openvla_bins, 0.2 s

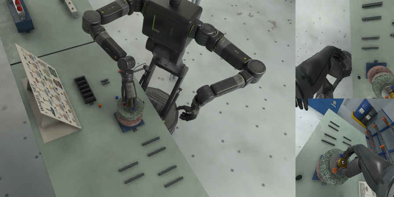R -91 16 1498, -12 56 82, 23 82 -52, 40, tips 15 19 125, 24 74 125, 7 74 125, -9 39 63, -21 38 58. L 172 78 1487, -75 5 66, -48 -73 -48, 40, tips 15 -19 124, 21 -74 125, 4 -75 125, -12 -75 122, -28 -77 109. Base. Camera 2294, 11 -56 -82

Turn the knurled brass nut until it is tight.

128 128 128 135 97 82 105 128 128 128 128 128 128 128 128 128 128 128 129 129 128 129 128 128 128 128 128 128 106 128 128 128 128 128 128 128 128 128 128 128 128 128 128 128 128 128 128
